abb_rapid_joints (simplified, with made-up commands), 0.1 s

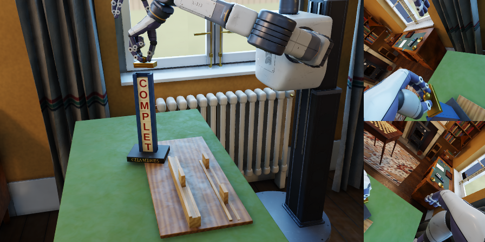R joints 118 15 -79 67 -101 95 -129, 624 -44 469, 0 0 -100, 100 0 0, 96, tips 15 -12 123, 21 106 124, 4 106 125, -13 107 122, -28 104 102. L joints 112 40 -89 89 94 -71 22, 614 139 352, -1 -1 -100, -88 48 0, 10, tips 16 -34 124, 25 -60 126, 6 -56 125, -10 -43 56, -22 -42 51. Torso joints 623. Camera 730 1266 607, -18 -90 -39, -98 21 -3
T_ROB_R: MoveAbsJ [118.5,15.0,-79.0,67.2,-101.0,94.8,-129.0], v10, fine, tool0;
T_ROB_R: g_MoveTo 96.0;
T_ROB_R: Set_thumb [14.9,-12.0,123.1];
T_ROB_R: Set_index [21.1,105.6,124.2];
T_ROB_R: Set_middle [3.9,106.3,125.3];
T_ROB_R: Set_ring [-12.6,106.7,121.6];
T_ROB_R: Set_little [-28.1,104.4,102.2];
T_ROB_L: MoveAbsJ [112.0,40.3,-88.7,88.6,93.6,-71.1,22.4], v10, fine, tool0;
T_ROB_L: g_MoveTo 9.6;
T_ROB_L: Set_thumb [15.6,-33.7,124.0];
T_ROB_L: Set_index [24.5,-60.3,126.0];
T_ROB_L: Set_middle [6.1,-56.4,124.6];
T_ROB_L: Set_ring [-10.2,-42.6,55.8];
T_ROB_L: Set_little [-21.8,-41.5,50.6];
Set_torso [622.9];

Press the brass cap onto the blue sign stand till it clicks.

T_ROB_R: MoveAbsJ [118.5,15.1,-79.0,67.3,-100.9,94.8,-129.0], v10, fine, tool0;
T_ROB_L: MoveAbsJ [112.9,40.9,-89.3,87.5,91.9,-72.5,25.0], v100, fine, tool0;
T_ROB_L: g_MoveTo 0.0;
T_ROB_L: Set_thumb [18.5,-54.6,116.0];
T_ROB_L: Set_index [22.1,-46.9,120.9];
T_ROB_L: Set_middle [5.3,-49.2,120.5];
T_ROB_L: Set_ring [-10.4,-42.8,55.4];
T_ROB_L: Set_little [-21.1,-40.7,51.0];
